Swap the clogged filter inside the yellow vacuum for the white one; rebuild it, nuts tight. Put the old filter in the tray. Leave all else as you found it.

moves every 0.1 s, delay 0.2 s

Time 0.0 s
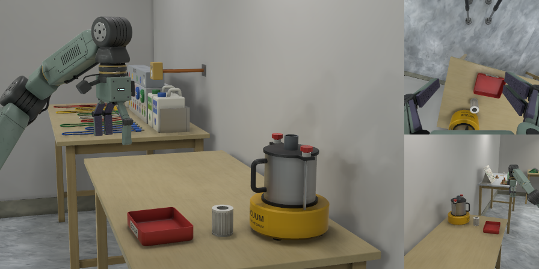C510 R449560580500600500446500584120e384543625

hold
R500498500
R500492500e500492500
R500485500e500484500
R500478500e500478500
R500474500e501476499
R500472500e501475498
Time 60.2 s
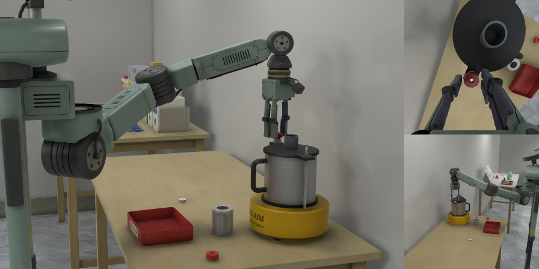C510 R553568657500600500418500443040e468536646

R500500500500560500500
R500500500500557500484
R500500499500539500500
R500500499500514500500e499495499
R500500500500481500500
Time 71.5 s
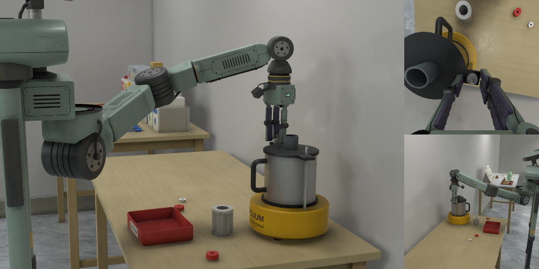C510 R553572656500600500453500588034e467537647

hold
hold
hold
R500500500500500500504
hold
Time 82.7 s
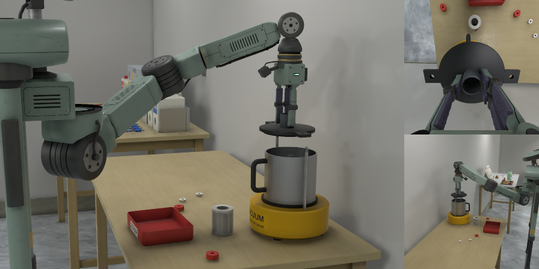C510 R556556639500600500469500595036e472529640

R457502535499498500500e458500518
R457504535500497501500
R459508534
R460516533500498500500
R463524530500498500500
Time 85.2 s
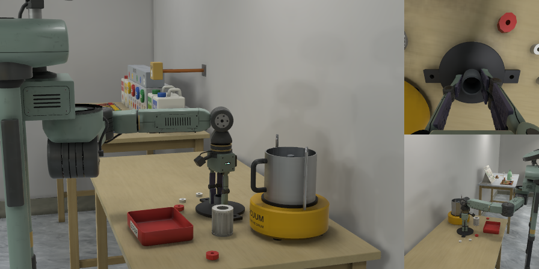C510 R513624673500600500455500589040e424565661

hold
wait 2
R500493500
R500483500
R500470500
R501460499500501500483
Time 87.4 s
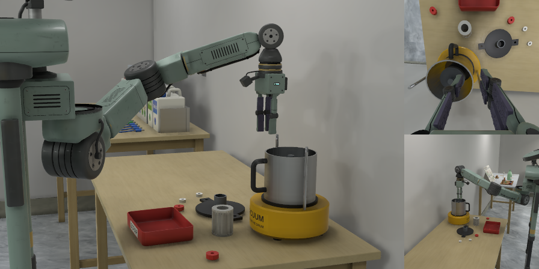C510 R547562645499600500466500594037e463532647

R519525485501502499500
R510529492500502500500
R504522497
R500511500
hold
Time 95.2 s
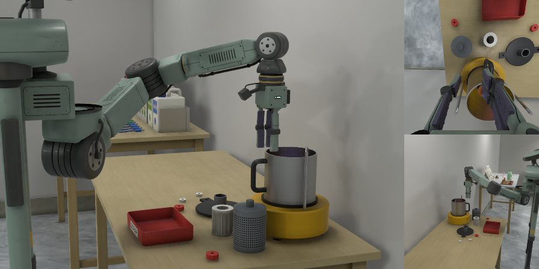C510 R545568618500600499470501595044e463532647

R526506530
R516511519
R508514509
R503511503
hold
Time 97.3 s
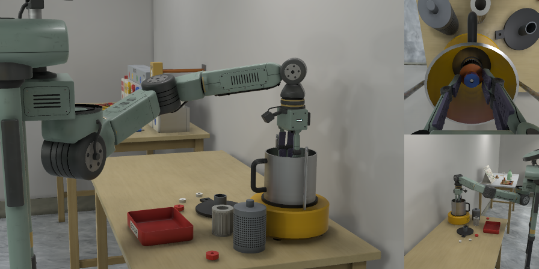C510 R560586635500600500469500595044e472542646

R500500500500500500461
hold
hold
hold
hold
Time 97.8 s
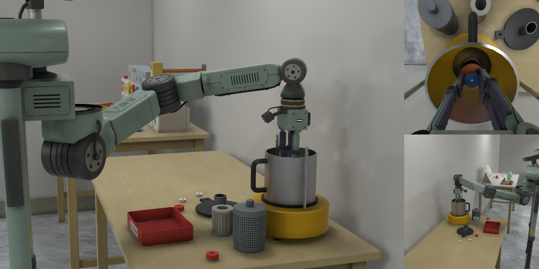C510 R560586635500600500469500595030e472542646

hold
hold
R500500500500475500500
R500500500500450500500
R500500500500438500500
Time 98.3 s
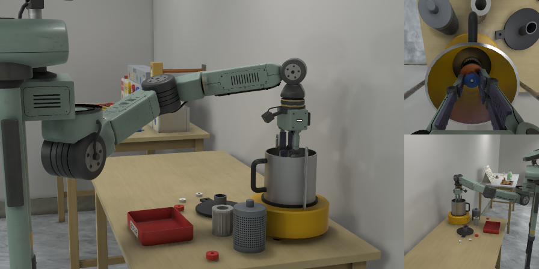C510 R560586635500600500469500595029e472542646

R500500500500437500500
R500500500500438500500
R500500500500436500500
R499500500500437500500e497485496
R499500500500436500500
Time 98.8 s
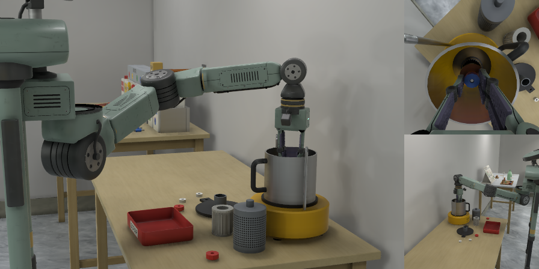C510 R560586635500600500403500525029e471538645

R499500500500437500500
R499500500500438500500e500501501
R499500499500438501500
R500500499500436500500e501499499
R500500499500438500500e501502500
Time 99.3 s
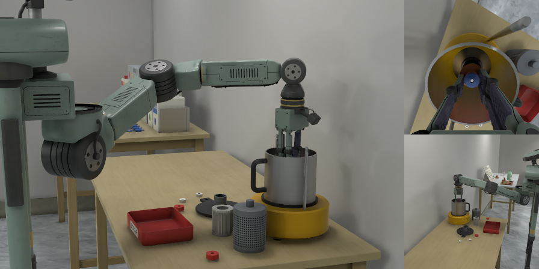C510 R560586635500600500444500417029e470533644

R500499499500437500500
R500499499500436500500e500499500
R500499499500436500500e501502501
R500499499500437500500
R500499499500437500500e501501500
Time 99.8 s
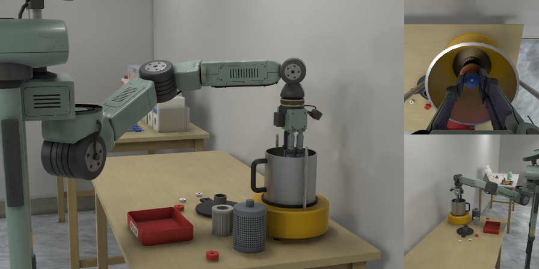C510 R560586635500600500539500408029e470533643

R501499499500438500500
R501499499500436500500e501497498
R501499499500437500500e501503501
R501499499500440500500
R501499500500462500500
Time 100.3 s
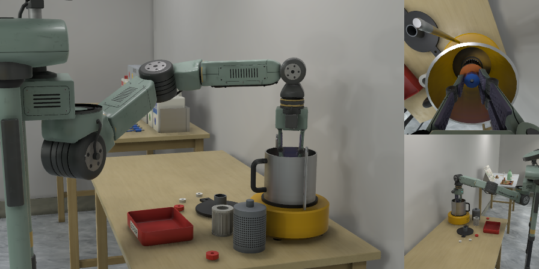C510 R559586635500600500600500495029e470532643

hold
hold
hold
R500500500500500500500
hold
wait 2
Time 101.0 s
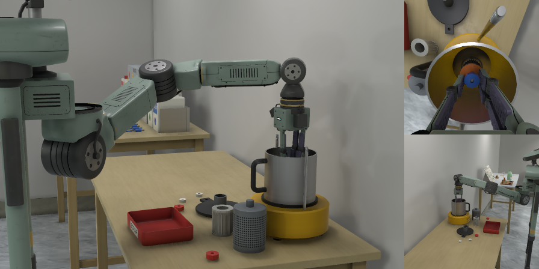C510 R559586635500600500587500550029e470532643

R501500500500506500511
R501500500500515500500
R501500500500533500500
R500500500500550500500
R500500500500560500500
R500500500500561500500
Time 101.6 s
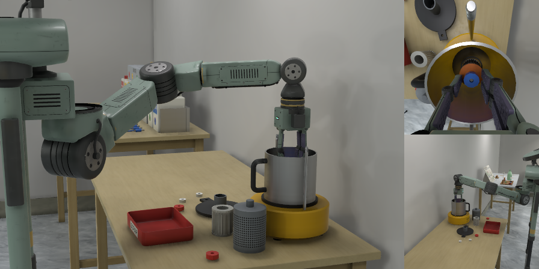C510 R560586635500600500598500520040e470533644

R500500500500560500500
R500500500500562500500
R500500500500562500500
R500500500500562500500
R500500500500562500500
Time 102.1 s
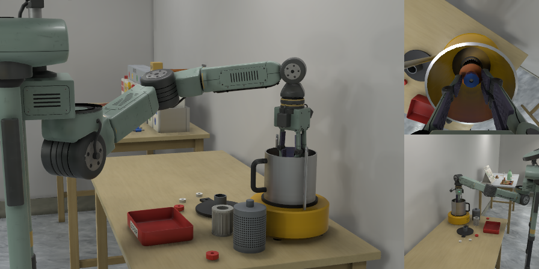C510 R560586635500600500564500423040e471538645

R500500500500561500500
R500500500500562500500
R500500500500561500500
R500500500500562500500
R500500500500560500500
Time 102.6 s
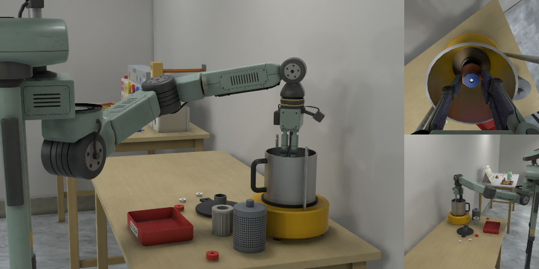C510 R560586635500600500460500408040e472542646

R500501500500562500500
R500500500500561500500e501497499
R500500500500561500500
R500499500500560500500
R500501500500562500500
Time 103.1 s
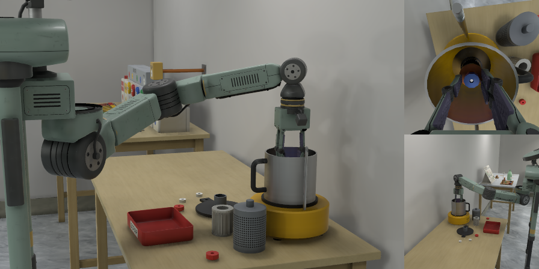C510 R560586635500600500400500491040e472544647

R500500500500561500500
R500500500500561500500
R500500499500559500484
R500500500500540500500
R500500500500514500500e500494499
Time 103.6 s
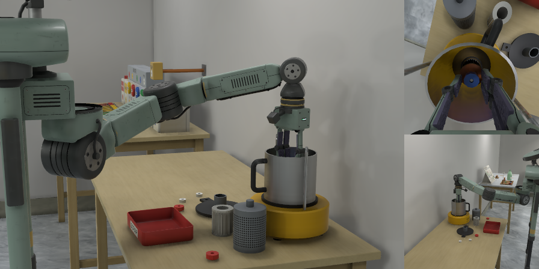C510 R560586635500600500446500584040e473546647

R500500500500480500500e496484498
R500500500500453500500
R500500500500439500500
R500500500500438500500
R500500500500437500500
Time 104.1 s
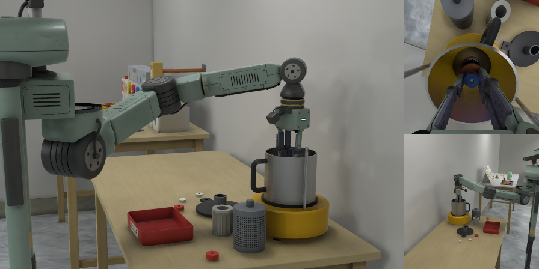C510 R560586635500600500432500573029e472543646

R500500500500436500500
R500500500500437500500
R500500500500437500500
R499500500500437500500
R499500500500437500500
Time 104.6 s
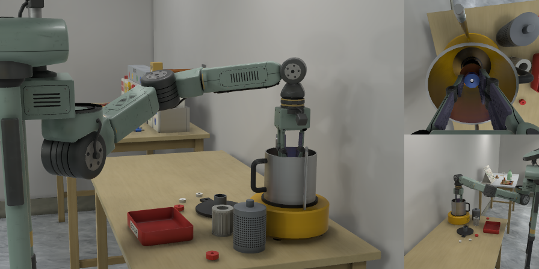C510 R560586635500600500404500470029e471539645

R499500500500438500500
R499500499500437500500
R500500499500437501500
R500500499500438501500e500495497
R500500499500436500500
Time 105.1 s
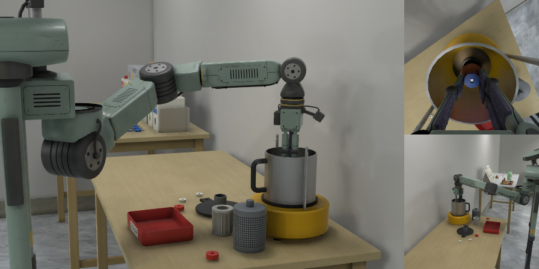C510 R560586635500600500484500401029e470534644

R500500499500437500500e500504502
R500500499500437500500
R500499499500438500500e500499499
R500499499500437500500e500503501
R500499499500436500500
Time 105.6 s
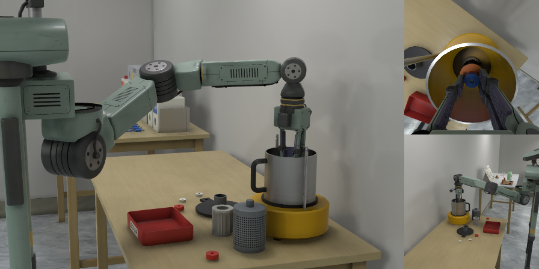C510 R560586635500600500582500443029e470533643

R501499499500437500500e501501500
R501499499500442500500e501504501
R501500499500462500500
R501500500500484500500
hold
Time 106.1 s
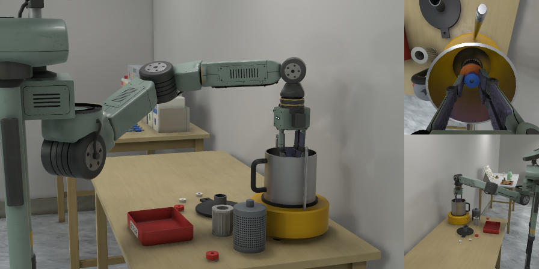C510 R559585635500600500590500545029e470533644

hold
R501500500500506500511
R501500500500515500500
R501500500500533500500
R500500500500550500500
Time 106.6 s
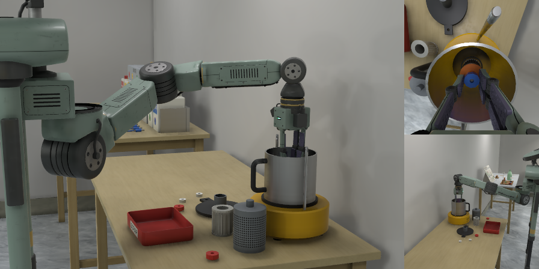C510 R560585635500600500591500542035e470534644

R500500500500559500500
R500500500500561500500
R500500500500561500500
R500500500500561500500
R500500500500562500500
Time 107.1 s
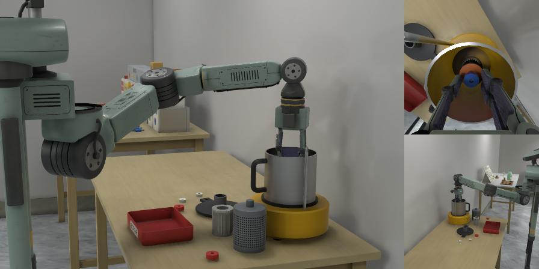C510 R560585635500600500590500457040e471537645

R500500500500562500500
R500500500500561500500
R500500500500561500500
R500500500500560500500
R500500500500561500500
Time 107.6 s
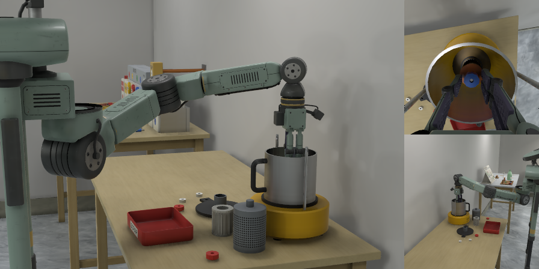C510 R560585635500600500503500400040e472541646

R500500500500560500500
R500500500500560500500
R500500500500560500500e499499500
R500500500500562500500
R500500500500561500500
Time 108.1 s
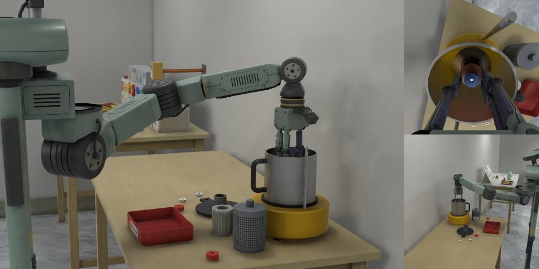C510 R560585635500600500413500451040e472545647

R500500500500562500500
R500500500500562500500
R500500499500560500500e499493499
R500500499500560500500
R499500500500557500484
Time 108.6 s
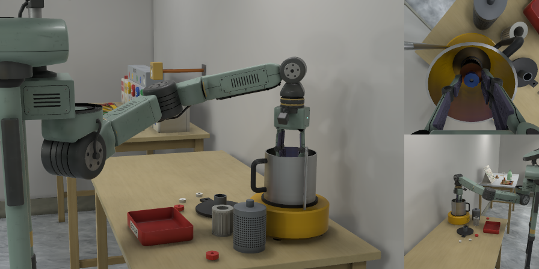C510 R560585635500600500416500554040e473546647

R500501500500540500500
R501500501500515500500
R500499500500481500500
R500499500500453500500
R500499500500440500500e498490498
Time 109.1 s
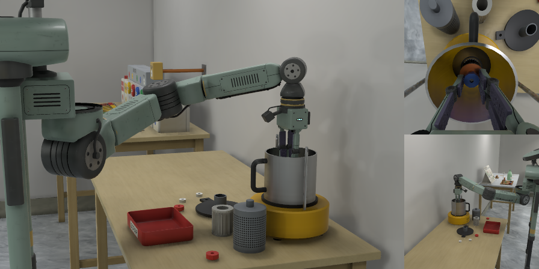C510 R560585635500600500464500593030e472545647

R500499500500437500500
R500499500500437500500
R500499500500438500500
R500499500500436500500
R500499500500437500500
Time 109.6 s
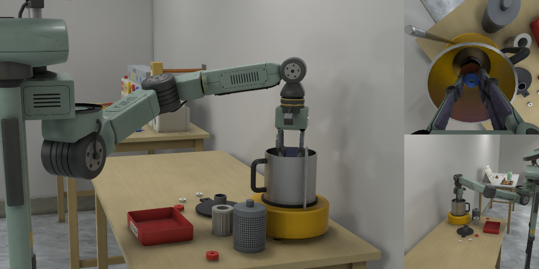C510 R560585635500600500401500515029e471541646

R500499500500437500500
R500499500500437500500
R500499500500436500500
R500499500500438500500
R500499500500437500500
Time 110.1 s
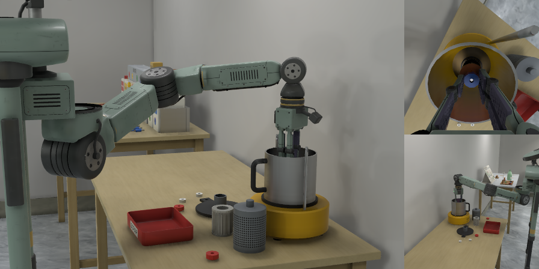C510 R560585635500600500444500417029e471537645

R500499500500437500500e500495498
R500499500500438500500
R500499500500437500500e500496498
R500499500500437500500e501501500
R500499500500437500500
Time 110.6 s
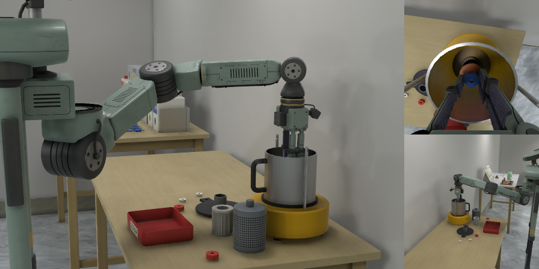C510 R560585635500600500559500420029e470532643

R500499500500437500500e500499500
R500499500500436500500e501503501
R500499500500437500500
R500499500500441500500
R500499500500461500500
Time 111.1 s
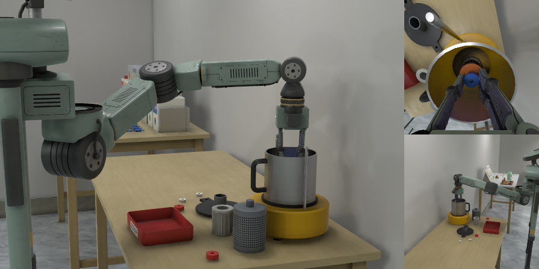C510 R560585635500600500600500507029e470533644

hold
hold
R500499500500500500500
R500499500500501500511
R500499500500506500500
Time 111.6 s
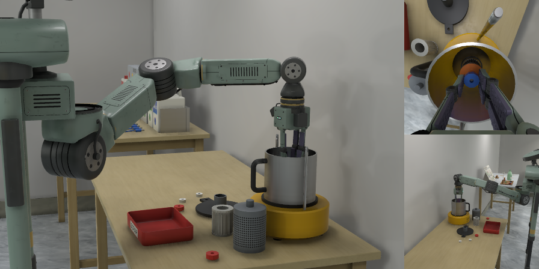C510 R560585635500600500587500550029e470531643

R500500500500514500500
R500501500500532500500
R500501500500550500500
R500500500500559500500
R500500500500561500500
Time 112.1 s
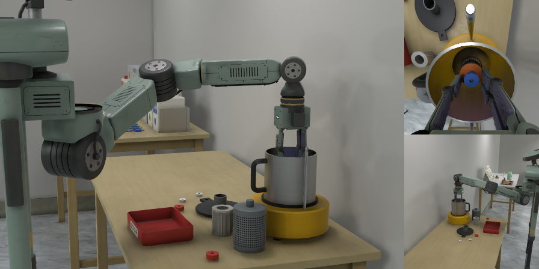C510 R560585635500600500598500520040e470532643

R500500500500562500500
R500500500500561500500
R500500500500562500500
R500500500500561500500
R500500500500561500500
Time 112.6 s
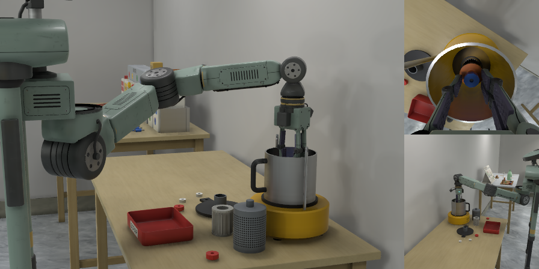C510 R560585635500600500563500423040e471537645

R500500500500561500500
R500500500500561500500
R500500499500561500500
R500501500500561500500
R500500500500561500500
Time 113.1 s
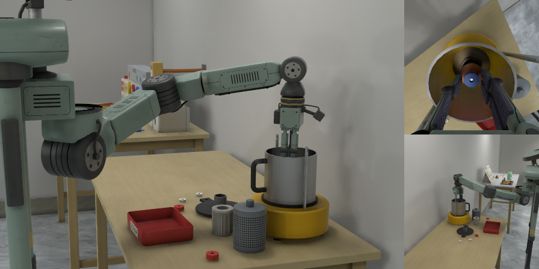C510 R560585635500600500461500408040e472541646

R500500500500561500500
R500500500500561500500
R500500500500560500500e499497500
R500500500500561500500
R500500500500562500500
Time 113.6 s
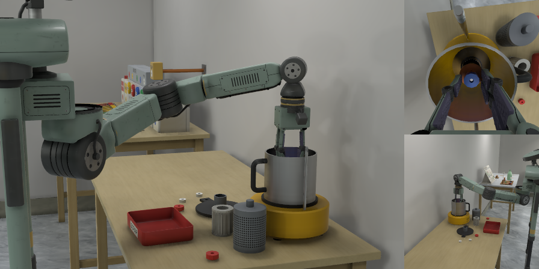C510 R560585635500600500400500491040e472545646

R500501500499562500500
R500500500500560500500
R500500500500558500484
R500500499500539500500
R500500500500514500500
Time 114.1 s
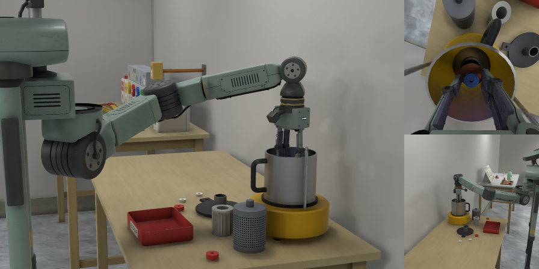C510 R560585635500600500446500584040e473546647

R500500500500480500500
R500500500500453500500
R500500500500440500500
R500499500500437500500
R500499500500437500500
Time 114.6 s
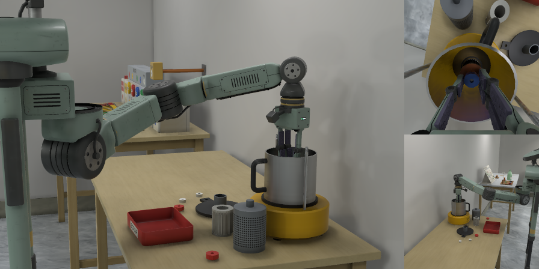C510 R560585635500600500431500573030e473546647

R500499500500436500500
R500499500500436500500
R500499499500437500500
R500499499500437500500
R500499499500437500500
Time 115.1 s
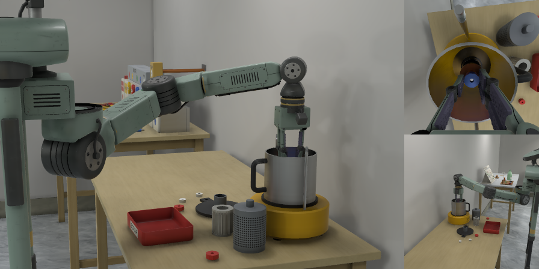C510 R560585635500600500404500470029e472542646

R500499499500438500500
R500499499500437500500
R500499499500436500500
R500499499500437500500
R500499499500436500500
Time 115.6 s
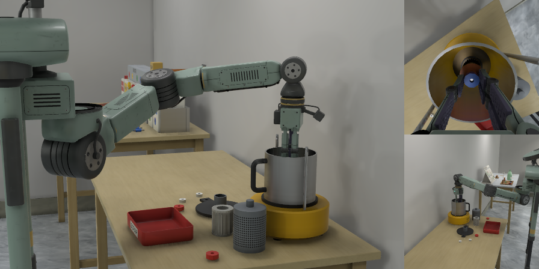C510 R560585635500600500485500401029e471538645

R500499499500437500500
R500499500500436500500
R501499500500438500500e500496498
R501498500500437500500
R501498500500437500500e500498499
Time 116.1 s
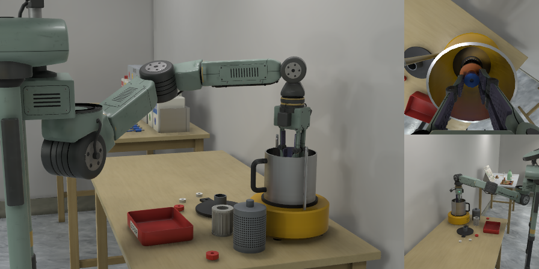C510 R559585635500600500583500444029e470533643

R500497500501437500500e500503501
R500499500500441500500
R500500500500463500500
R500499500500485500500
hold
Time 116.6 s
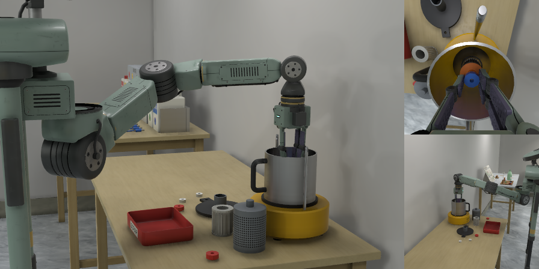C510 R560584635500600500589500545029e470533643

hold
R500494501
R500487501
R500480500
R500478500
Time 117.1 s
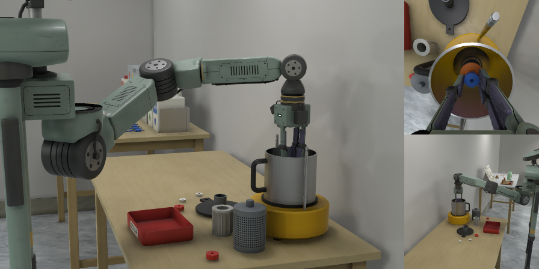C510 R560583635500600500587500550029e470531643

R500476499500501500500
R500475500500504500500
R497469502500517500500
R492465505500530500500
R483471510500537500500
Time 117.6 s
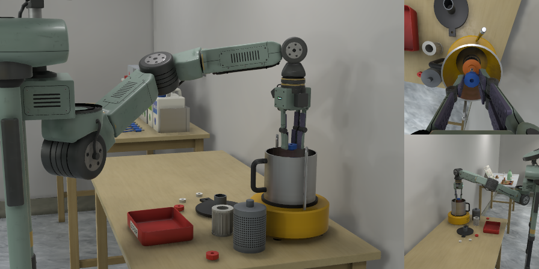C510 R560571635500600500589500546029e471527640

R473485517500538500500
R464504523500543500500
R458518526500549500500
R457526526500551501500
R457528526500552501500
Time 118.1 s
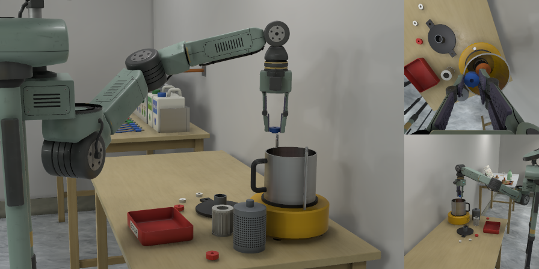C510 R547563643501600500597499477029e462525644

R457528526500552501500
R457528526500553501500
R457528526500553501500e456519512
R458528526499552500500e456516508
R458528526499552500500e456514505
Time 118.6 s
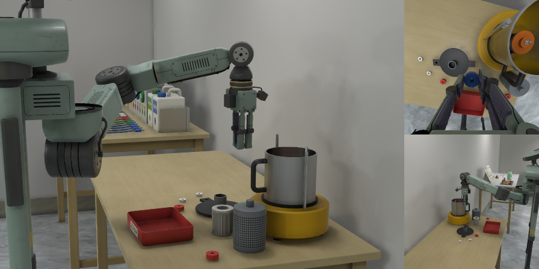C510 R524577656500600500540500408029e439537656

R457529526500553500500e456513502
R457528526500553500500e459518501
R457528525500552501500e461524500
R457528526500553501500
R457528526500553500500
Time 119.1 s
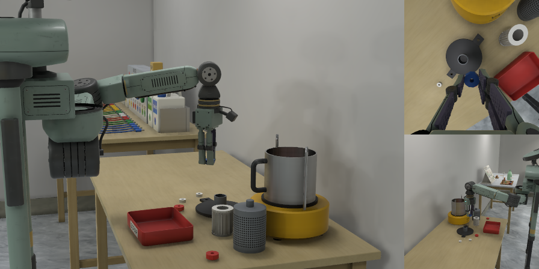C510 R502592670501600499451500413029e416546658

R457528526500553500500
R457528526500553500500
R458528526500552500500
R458530526501553500500
R464535522501552500500
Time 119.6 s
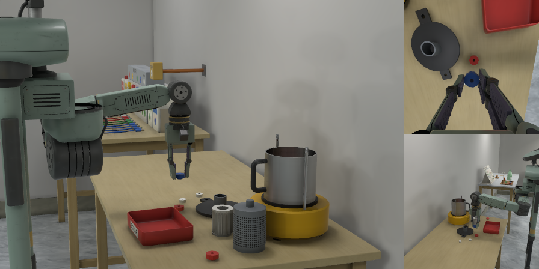C510 R480606683500600499401500488029e397559656

R473539516501548500500
R485535509500537501500
R492528504500526501500
R498518501501514500500
R500511500
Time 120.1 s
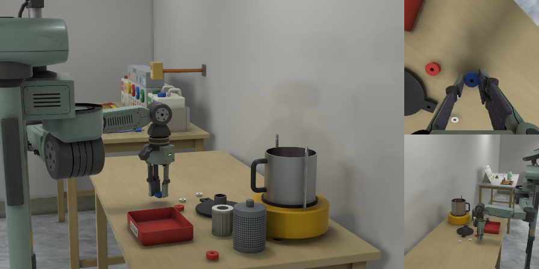C510 R466624692500600499422500562029e386570651

R501506500
R500502500499500500515
hold
hold
hold
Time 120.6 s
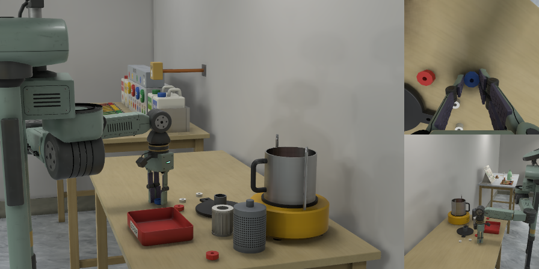C510 R466629692500600500427500568033e385572651

hold
hold
R500493500
R501483500
R504470498501501500500
